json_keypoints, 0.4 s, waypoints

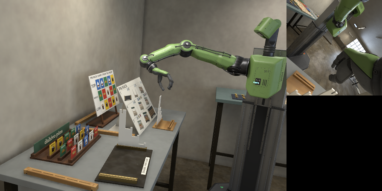R 391 -483 244, 14 38 -91, -39 87 30, 24, tips 15 27 125, 21 66 126, 4 66 125, -12 67 122. Base. Camera 1708 306 552, -79 -57 -23, -60 80 7
{"arm": {"points": [373.9, -528.2, 353.6, 399.6, -502.0, 237.3, 382.7, -463.7, 250.4], "thumb": [15.4, 27.2, 124.5], "index": [21.2, 66.1, 125.8], "middle": [4.3, 66.2, 125.2], "ring": [-12.5, 66.5, 121.8]}, "base": [0.0, 0.0, 0.000]}

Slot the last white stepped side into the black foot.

{"arm": {"points": [374.7, -528.9, 265.7, 400.4, -502.5, 149.4, 383.3, -463.9, 162.8], "thumb": [15.1, 26.8, 124.6], "middle": [4.0, 67.0, 124.9]}, "base": [0.1, 0.0, 0.001]}
